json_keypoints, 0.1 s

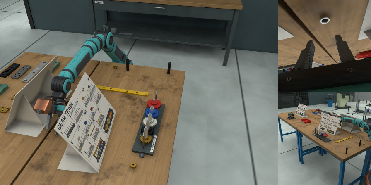R 1152 -50 906, 65 -2 -76, 3 100 0, 44. Base. Camera 1937 594 1818, -78 -19 -60, -24 97 0
{"arm": {"points": [1073.5, -48.0, 996.8, 1151.1, -81.8, 906.0, 1152.9, -18.2, 906.1]}, "base": [0.0, 0.0, 0.000]}

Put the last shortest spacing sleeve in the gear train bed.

{"arm": {"points": [1070.3, -43.6, 990.1, 1147.9, -77.5, 899.3, 1149.6, -13.9, 899.4]}, "base": [0.1, -0.2, 0.000]}
